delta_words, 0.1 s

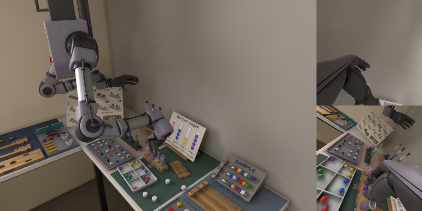R -44 695 957, 0 100 0, -37 0 93, 2, tips 14 34 124, 21 58 126, 5 44 65, -12 41 58, -27 38 53. L -196 456 1386, 75 22 -62, -65 37 -66, 96, tips 15 12 123, 26 -105 124, 5 -106 125, -16 -106 121, -40 -102 103. Base. Camera 1560, -1 41 91, 100 3 0

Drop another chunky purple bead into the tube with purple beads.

R right 35 down 1 near 1 tipaway 0 close 2t502510497i499490497m500501497r500501498l500501498 L right 0t500500500r500500500 B500500500
